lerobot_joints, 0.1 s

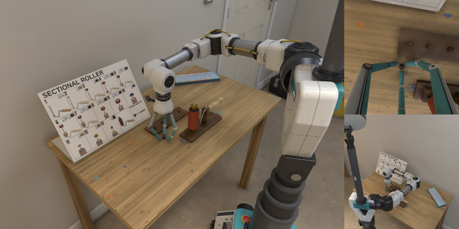R joints 87 38 -92 97 -98 84 17, 520 -91 792, 0 0 -100, -74 -68 0, 29, tips 0 -21 200, 18 10 199, -18 10 200. Torso joints 285. Base. Camera 240 731 1555, 23 -77 -59, -96 -29 1
{"j1.pos": 87.1, "j2.pos": 37.5, "j3.pos": -92.0, "j4.pos": 97.0, "j5.pos": -97.6, "j6.pos": 84.0, "j7.pos": 17.4, "grip.pos": 17, "thumb_x.pos": 0.0, "thumb_y.pos": -21.3, "thumb_z.pos": 199.6, "index_x.pos": 18.2, "index_y.pos": 10.5, "index_z.pos": 199.4, "middle_x.pos": -18.2, "middle_y.pos": 10.3, "middle_z.pos": 199.6, "t1.pos": 285.5, "forward.pos": 0.0, "left.pos": 0.0, "turn_left.pos": 0.0}

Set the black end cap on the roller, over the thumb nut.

{"j1.pos": 87.1, "j2.pos": 37.5, "j3.pos": -92.0, "j4.pos": 97.0, "j5.pos": -97.6, "j6.pos": 84.0, "j7.pos": 17.5, "grip.pos": 13, "thumb_x.pos": 0.0, "thumb_y.pos": -15.3, "thumb_z.pos": 199.6, "index_x.pos": 13.7, "index_y.pos": 8.0, "index_z.pos": 199.4, "middle_x.pos": -13.2, "middle_y.pos": 7.8, "middle_z.pos": 199.5, "t1.pos": 285.5, "forward.pos": 0.1, "left.pos": -0.1, "turn_left.pos": 0.0}
